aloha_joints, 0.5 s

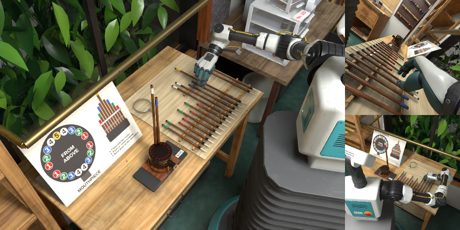R joints 9 57 72 116 -81 -88, 397 -435 86, 15 34 -93, 38 85 37, 14, tips 15 32 125, 24 62 126, 6 61 126, -10 40 66, -22 39 59. Torso joints 360. Base. Camera 345 660 1136, 11 -64 -76, -98 -18 0
[0.148, 0.999, 1.251, 2.017, -1.414, -1.541, 0.15, 0.015, 0.032, 0.125, 0.024, 0.062, 0.126, 0.006, 0.061, 0.126, -0.010, 0.040, 0.066, -0.022, 0.039, 0.059, 0.360, 0.000, 0.000, 0.000]

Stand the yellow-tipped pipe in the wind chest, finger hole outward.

[0.121, 1.013, 1.302, 2.027, -1.380, -1.518, 0.15, 0.015, 0.033, 0.125, 0.024, 0.062, 0.126, 0.007, 0.062, 0.126, -0.010, 0.040, 0.065, -0.021, 0.039, 0.059, 0.360, 0.014, -0.052, -0.061]
